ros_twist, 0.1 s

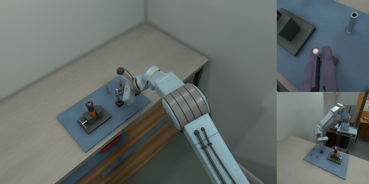R 762 -117 91, 62 53 -57, 65 -76 0, 5. Base. Camera 268 225 825, 46 -43 -78, -70 -71 -2

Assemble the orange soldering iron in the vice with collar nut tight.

twist: {linear: {x: -0.003, y: 0.140, z: 0.179}, angular: {x: 0.00, y: 0.00, z: 0.00}}
gripper: {position: 0.000}
cmd_vel: {linear: {x: 0.000, y: 0.000}, angular: {z: 0.00}}
